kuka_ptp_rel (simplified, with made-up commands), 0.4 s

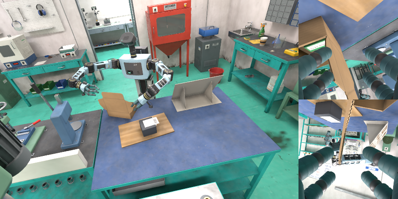R joints 106 43 -108 59 -9 80 -5, 577 -155 273, -5 92 -38, -98 -11 -15, 35, tips 18 -25 131, 19 25 131, -19 25 131, -19 -26 131. L joints 88 44 -78 57 -53 81 -5, 616 214 189, 12 -72 -68, 94 -15 32, 40, tips 18 28 131, 19 -28 131, -19 -28 131, -19 28 131. Torso joints 671. Base. Camera 1461 706 936, -74 -32 -58, -31 94 -13

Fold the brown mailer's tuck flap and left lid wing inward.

R: PTP_REL {A1 -0.29, A2 0.10, A3 0.50, A4 0.63, A5 0.99, A6 -1.89, A7 2.05}
R: GRIP(34.1)
L: PTP_REL {A1 -0.11, A2 -2.15, A3 0.66, A4 -4.16, A5 0.58, A6 0.94, A7 -2.51}
